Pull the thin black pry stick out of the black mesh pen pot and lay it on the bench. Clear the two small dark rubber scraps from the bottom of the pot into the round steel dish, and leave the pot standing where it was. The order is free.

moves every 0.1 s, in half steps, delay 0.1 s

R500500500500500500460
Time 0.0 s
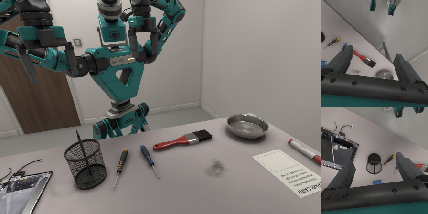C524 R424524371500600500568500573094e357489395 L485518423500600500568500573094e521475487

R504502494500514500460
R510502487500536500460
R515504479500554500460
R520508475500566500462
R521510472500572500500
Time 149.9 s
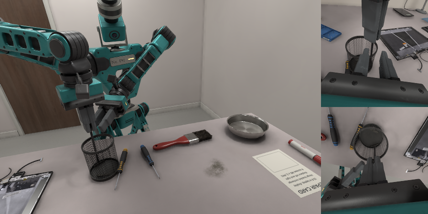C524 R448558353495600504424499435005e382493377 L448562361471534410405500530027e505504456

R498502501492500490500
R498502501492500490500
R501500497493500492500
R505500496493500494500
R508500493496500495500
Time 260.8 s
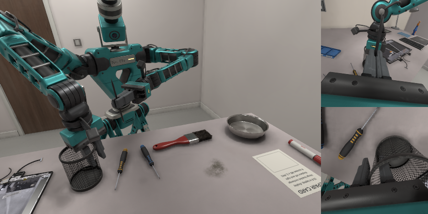C524 R448583350507599510441512420024e391489378 L462548373449509414414500551005e538531475

hold
hold
R500502500
R500504500
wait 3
R500502500
R501504502
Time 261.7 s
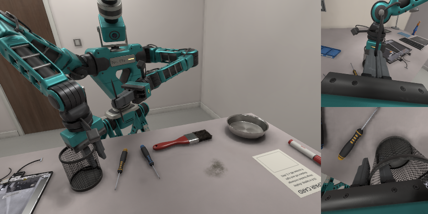C524 R448584350507599510441512420024e391489377 L462548373449509414414500551005e538531475

R501504502
hold
hold
R500502500
R500504500
hold
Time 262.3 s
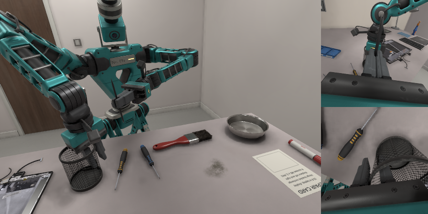C524 R448585351507599510441512420024e392489377 L462548373449509414414500551005e538531475

hold
hold
R500500500500500500494
hold
hold
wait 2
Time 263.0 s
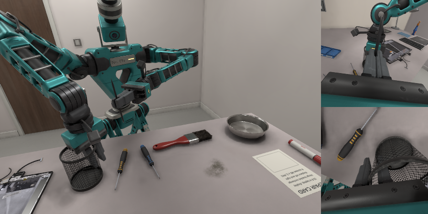C524 R448585351507599510441512420018e392489377 L462548373449509414414500551005e538531475

R501500502
hold
R503500501
R503498503
R501496504
R501492504
R501490504
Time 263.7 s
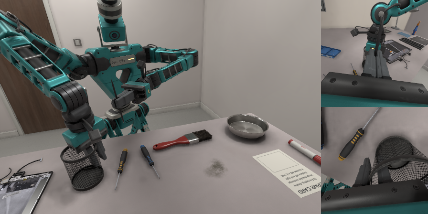C524 R449584351507599510441512420018e392489378 L462548373449509414414500551005e538531475

R504486505
R504482505
R504478505
R501476504
R501474504
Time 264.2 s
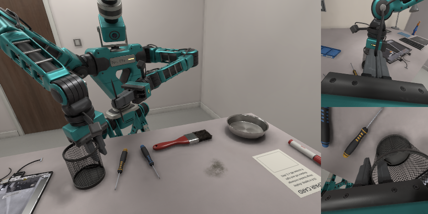C524 R450579352507599510441512420018e391486379 L462548373449509414414500551005e538531475

R503474503
R503474503
R503472503
R502474506
R503478503e490500502
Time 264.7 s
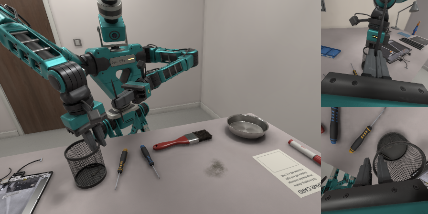C524 R450572353507599510441512420018e389483382 L462548373449509414414500551005e538531475

R503484503500500500492e491504499
R501490504
R501492504
R503494503
R503494503
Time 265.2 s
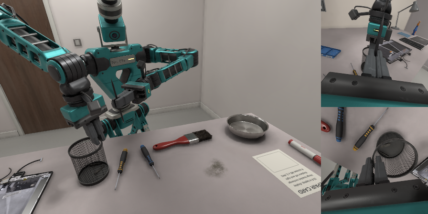C524 R451568354507599509441512420009e388483382 L462548373449509414414500551005e538531475

R503494503
R501494504
R501494504
R501496504
R504496505
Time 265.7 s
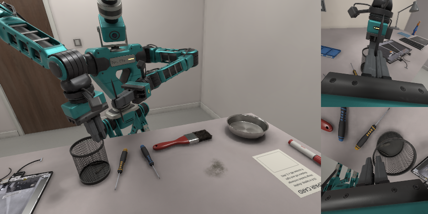C524 R452567355507599509441512420009e388482382 L462548373449509414414500551005e538531475

R504494505
R503494503
R501496504500500500491
R501496504e495504498
Re491510495
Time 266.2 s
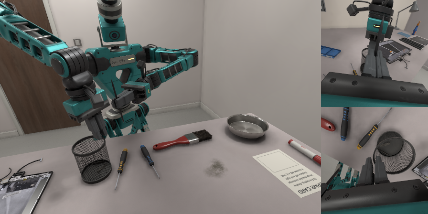C524 R452565356507599509441512420005e388482383 L462548373449509414414500551005e538531475

R501500502
R501500502e495510493
Re496508495
hold
R502500499
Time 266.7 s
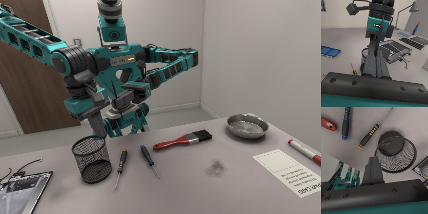C524 R453565357507599510441512420000e387484382 L462548373449509414414500551005e538531475

hold
hold
hold
R500488500499490498524
R501476502499480498500
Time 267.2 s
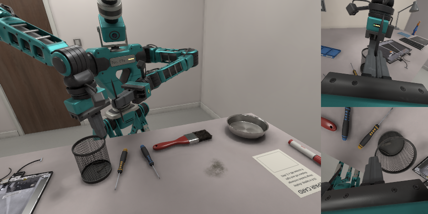C524 R453563357508599510445512417000e387484382 L462548373449509414414500551005e538531475

R501468502499474496500
R500466500499468496500
R498470501499464496500
R501472502499464496500
R501474502499464496500
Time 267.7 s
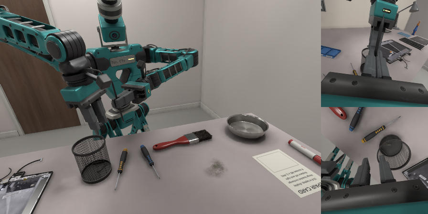C524 R453555357508599510471512405024e384484382 L462548373449509414414500551005e538531475

R501476502498464494500
R501478504498464494500
R501480504497464497500
R501480504497464497500
R502480506499464496500
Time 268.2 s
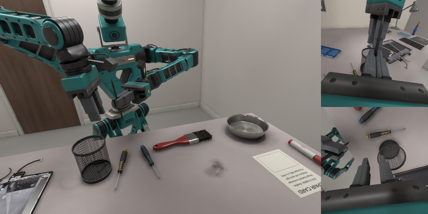C524 R453549358508599511507510401024e382485382 L462548373449509414414500551005e538531475

R502482506498464494500
R502484506498464494500
R503484507499464496500
R505484507499464496500
R505484507499464496500
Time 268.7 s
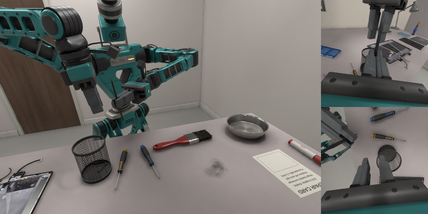C524 R454544360509599512541507409024e382486382 L462548373449509414414500551005e538531475

R504484509499464496500
R506484510498464494500
R507486512499464496500
R508486514499464496500
R509484518498464494500
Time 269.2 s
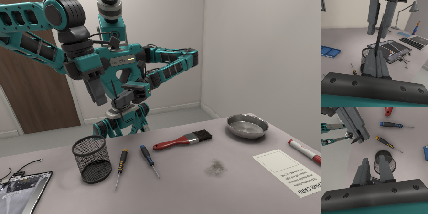C524 R456540363508599513570503429024e382486382 L462548373449509414414500551005e538531475

R512484523499466496500
R518484527497470497500
R525482535497482499500
R526484543500494500500
R521488537
